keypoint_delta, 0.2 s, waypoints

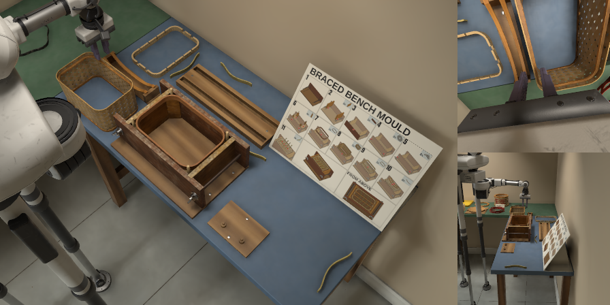R -413 1116 1101, -2 100 -2, -67 -3 -74, 26. Base. Camera 1264, 0 84 54, 100 1 0

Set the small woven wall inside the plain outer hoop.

R501510499 B500500500
